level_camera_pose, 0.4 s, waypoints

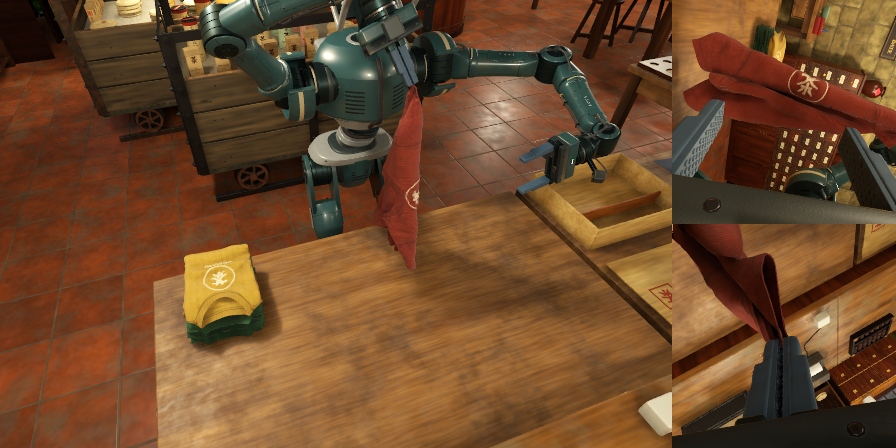R 136 357 790, 44 81 -37, 89 -35 29, 2. L 434 603 807, -92 25 -31, -24 -97 -7, 88. Base. Camera 1691, -1 68 73, 100 2 0
R534589448544581463589465529002 L608651452408525469476403493088 B500500500

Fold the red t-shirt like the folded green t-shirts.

R534590447545582463589464529000 L609652452
